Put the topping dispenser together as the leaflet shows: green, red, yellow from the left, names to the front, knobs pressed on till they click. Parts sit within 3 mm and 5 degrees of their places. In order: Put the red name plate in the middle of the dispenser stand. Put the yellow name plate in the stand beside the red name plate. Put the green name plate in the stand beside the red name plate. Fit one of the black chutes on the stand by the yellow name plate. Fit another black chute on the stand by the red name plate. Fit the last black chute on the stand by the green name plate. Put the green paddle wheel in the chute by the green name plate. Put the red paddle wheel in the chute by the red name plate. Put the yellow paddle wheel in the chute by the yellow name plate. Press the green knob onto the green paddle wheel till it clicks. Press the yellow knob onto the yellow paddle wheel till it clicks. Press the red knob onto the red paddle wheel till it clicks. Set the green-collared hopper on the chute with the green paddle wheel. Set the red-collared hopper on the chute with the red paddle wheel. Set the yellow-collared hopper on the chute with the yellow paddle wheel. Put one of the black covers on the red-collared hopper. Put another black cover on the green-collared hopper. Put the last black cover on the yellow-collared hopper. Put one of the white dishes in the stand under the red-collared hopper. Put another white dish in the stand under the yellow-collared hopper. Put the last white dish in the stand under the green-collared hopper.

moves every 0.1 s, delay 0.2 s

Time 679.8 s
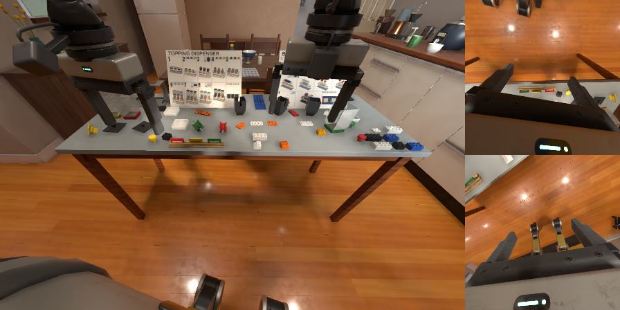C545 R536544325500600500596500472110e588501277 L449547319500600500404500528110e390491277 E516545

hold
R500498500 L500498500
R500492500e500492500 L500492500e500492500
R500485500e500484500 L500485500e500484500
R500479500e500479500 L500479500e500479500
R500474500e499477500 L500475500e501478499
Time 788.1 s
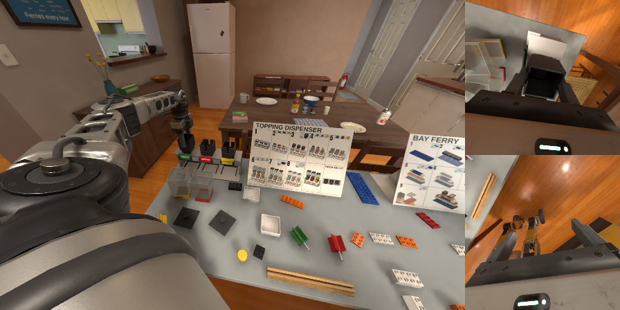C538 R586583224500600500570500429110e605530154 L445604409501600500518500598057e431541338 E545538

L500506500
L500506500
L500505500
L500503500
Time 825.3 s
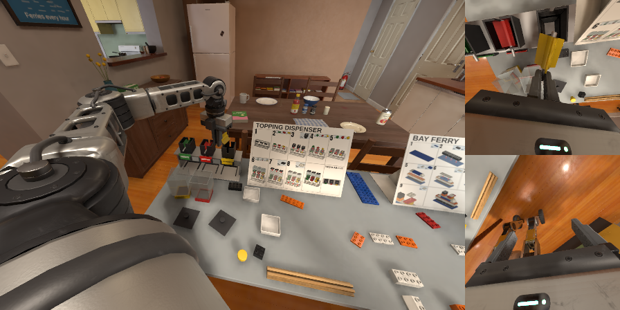C538 R586583224500600500570500429110e605530154 L486589383500600500588500452006e430536338 E545538

L514505510500485499500
L511510508500488499500
L506513505500493500500
L502513501
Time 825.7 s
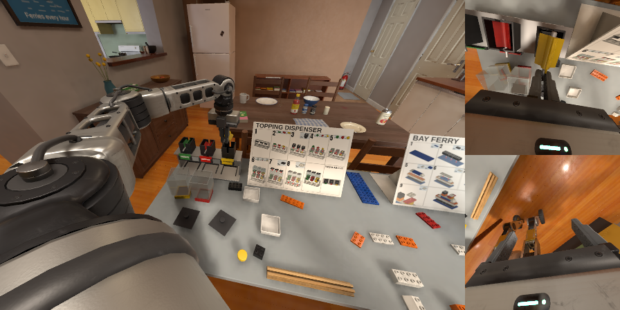C538 R586583224500600500570500429110e605530154 L493590388500600500597500476006e438537341 E545538

L500508500
L500502500
hold
hold
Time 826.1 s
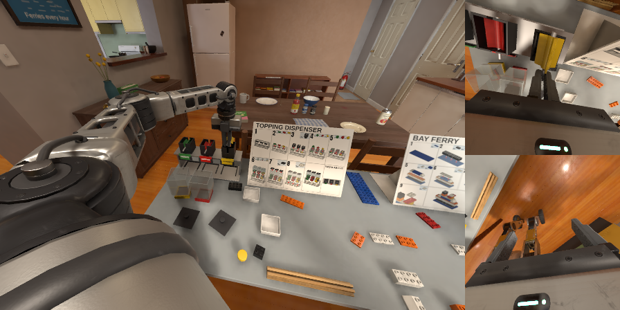C538 R586583224500600500570500429110e605530154 L494595389500600500598500482006e440539342 E545538

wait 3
L500502500502500500500
L501505500504500499500
L501509500506500499500
L501510500507500499500
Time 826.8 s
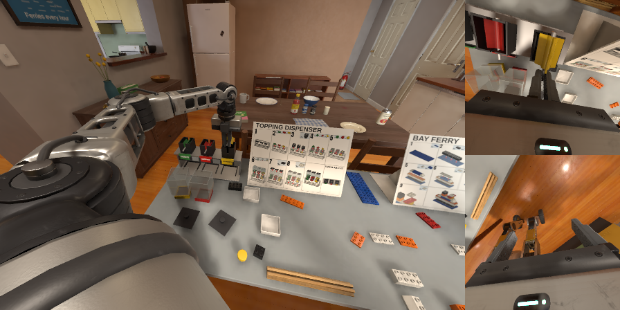C538 R586583224500600500570500429110e605530154 L495595389500600502598500482006e440539342 E545538

L501508500506500499500
L501506500504500499500
L500506500502500499500
L499506500
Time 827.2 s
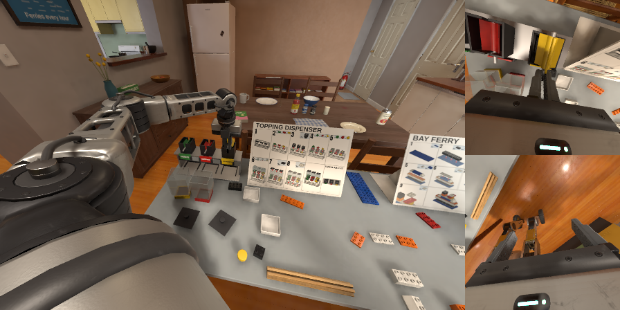C538 R586583224500600500570500429110e605530154 L495599389502599511598500482006e437539341 E545538

L499504498
L499502497
L500502498497500501500
L500503500493500502500
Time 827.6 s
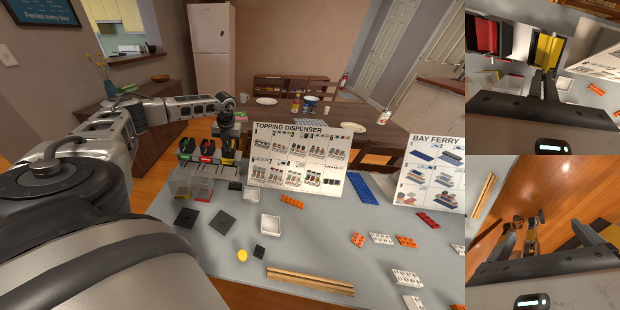C538 R586583224500600500570500429110e605530154 L495601389502599512598500482006e435540340 E545538

L501503501492500502500
L501503501493500501500
L500505500
L500508500
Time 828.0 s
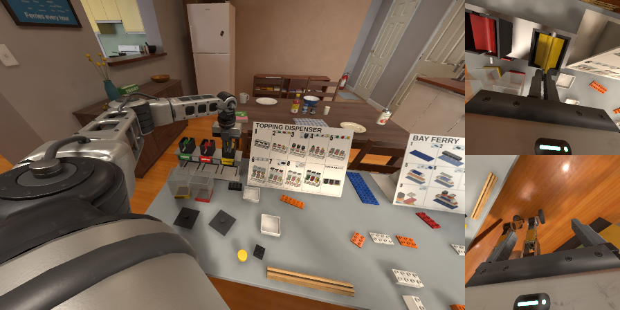C538 R586583224500600500570500429110e605530154 L495602388500600503598501482006e439541341 E545538

L500512500
L500515500
L500512501
L500507500
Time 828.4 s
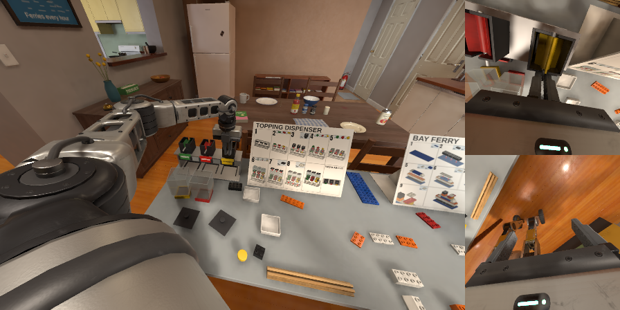C538 R586583224500600500570500429110e605530154 L495607389500600501598500482006e441542342 E545538

L501503500
hold
hold
L501501500500500500513
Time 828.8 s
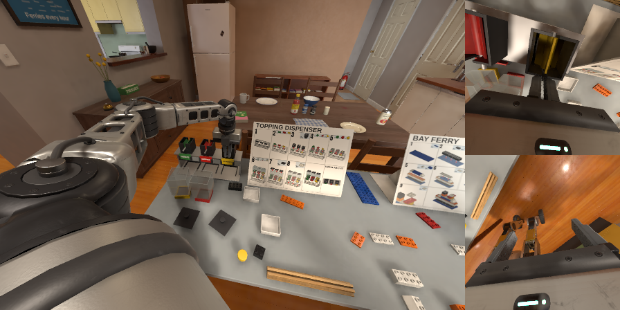C538 R586583224500600500570500429110e605530154 L495609389500600501598500483006e441543342 E545538

L500500500
L500496500
L500490500
L500481500
L500474500
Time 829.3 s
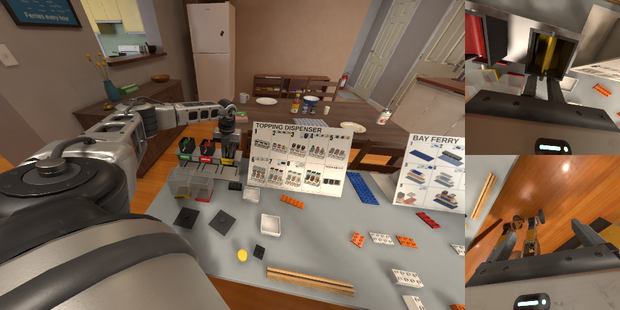C538 R586583224500600500570500429110e605530154 L495609389499600501598501483019e441543342 E545538

L500471500
L500472500
L500479500
L500487500
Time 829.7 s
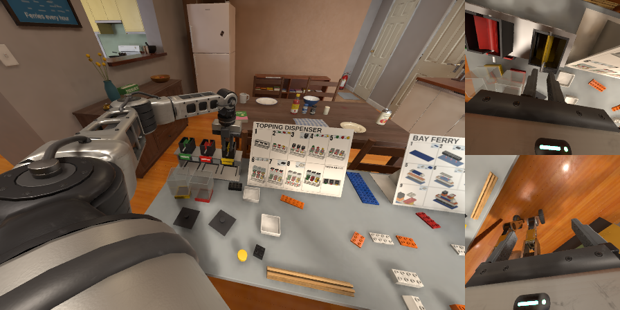C538 R586583224500600500570500429110e605530154 L495599389500600501598500483019e440540342 E545538

L499494500
hold
hold
hold
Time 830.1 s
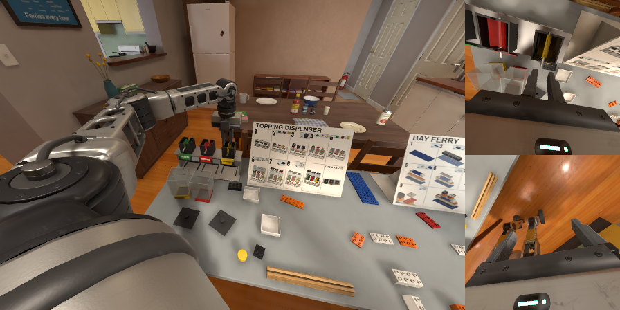C538 R586583224500600500570500429110e605530154 L495592389500600501598500483019e440538342 E545538

B500500498
B500500491
B500500481
B500500471
L502500500 B500500461
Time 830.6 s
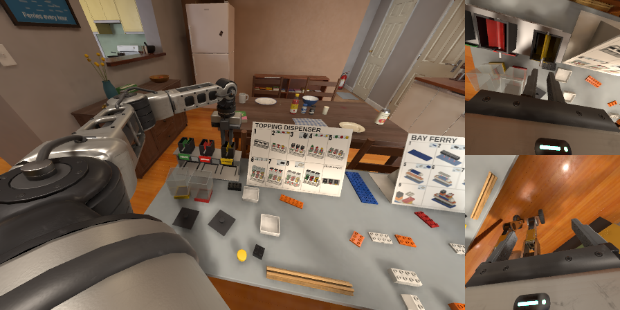C538 R586583224500600500570500429110e605530154 L495592389500600501598500483019e440538342 E545538

R500500499 B500500453
B500500445
B500500438
L501500500 B500500432
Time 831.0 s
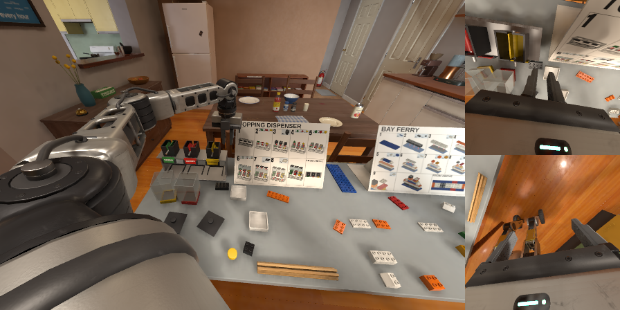C538 R586583224500600500570500429110e605530154 L495592389500600501598500482019e440538342 E545538

B500500428
B500500424
R500500499 B500500421
B500500420
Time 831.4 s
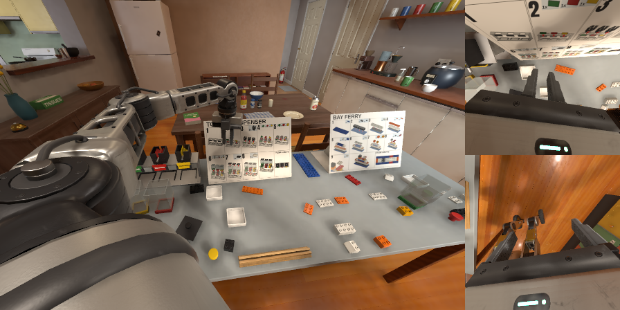C538 R586583224500600500570500429110e605530154 L495592389500600501598500483019e440538342 E545538

B500500421
B500500422
B500500424
B500500428
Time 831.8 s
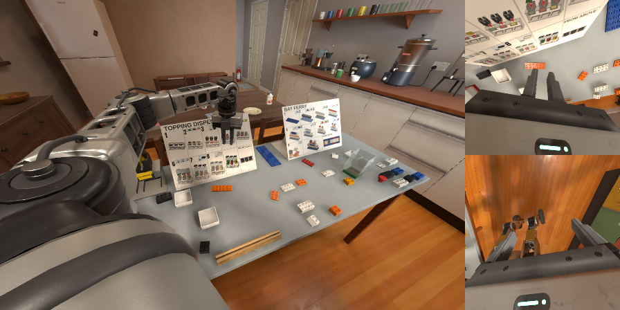C538 R586583224500600500570500429110e604530154 L495592389500600501598501483019e440538342 E545538

B500500434
B500500440
R500500501 B500500447
B500500455
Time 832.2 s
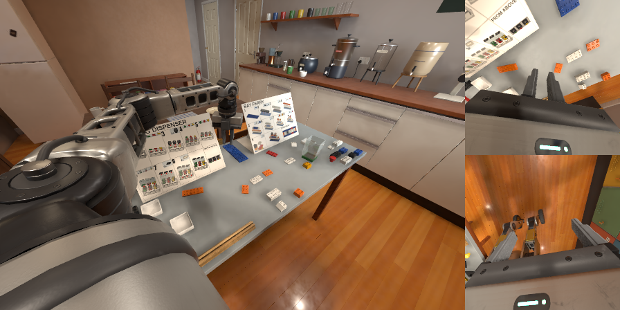C538 R586583224500600500570500429110e604530154 L495592389500600501598501483019e440538342 E545538

L499500500 B500500464
B500500473
L499500500 B500500483
R500500501 L498500500 B500500492
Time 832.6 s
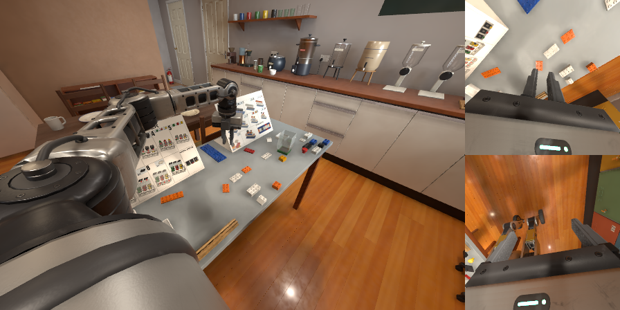C538 R586583224500600500570500429110e604530153 L495592389499600501598501483019e442538343 E545538

B503500498
B509500501
B516500501
B523500500
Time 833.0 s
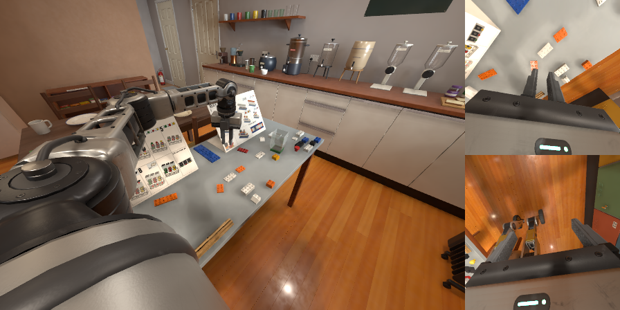C538 R586583224500600500570500429110e605530155 L495592389500600501598501483019e440538342 E545538

B530500500
B536500500
B542500500
B548500500
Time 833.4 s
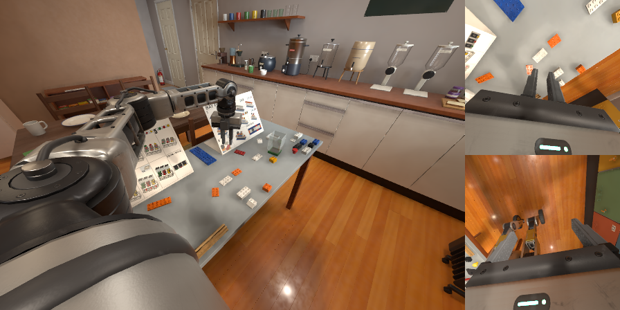C538 R586583224500600500570500429110e605530155 L495592389500600501598500483019e440538342 E545538

B553500501
B557500501
B561500501
B564500500
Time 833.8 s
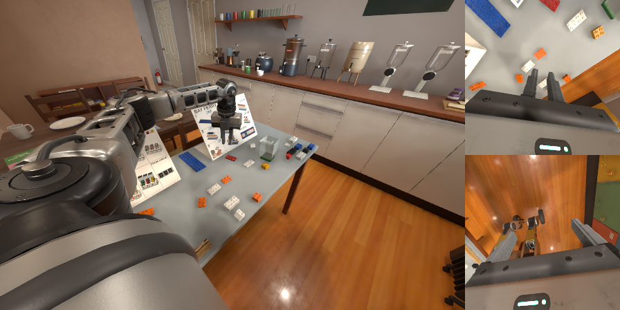C538 R586583224500600500570500429110e605530155 L495592389500600501598500483019e440538342 E545538

B567500500
B570500501
B571500501
B572500501
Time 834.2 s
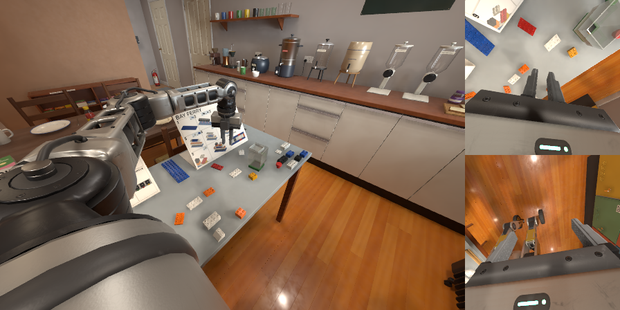C538 R586583224500600500570500429110e605530154 L495592389500600501598500483019e440538342 E545538

B572500500
B571500500
B570500501
B568500501
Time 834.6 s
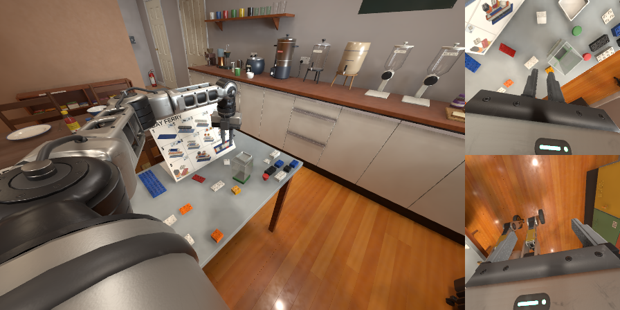C538 R586583224500600500570500429110e605530154 L495592389500600501598500483019e440538342 E545538

B565500501
B562500500
B559500500
B555500501
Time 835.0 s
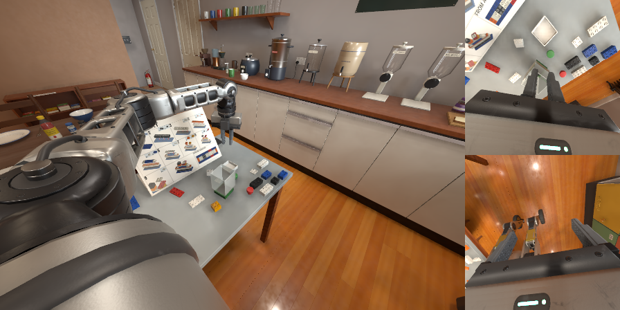C538 R586583224500600500570500429110e605530154 L495592389500600501598501483019e440538342 E545538

B549500501
B544500500
B538500500
B532500501
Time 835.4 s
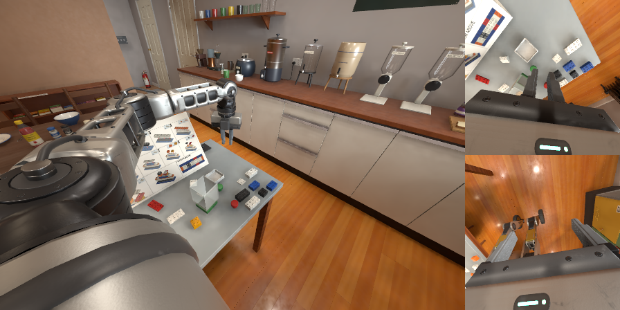C538 R586583224500600500570500429110e605530154 L494592389500600501598501483019e439538341 E545538

B525500501
B519500500
B512500500
hold
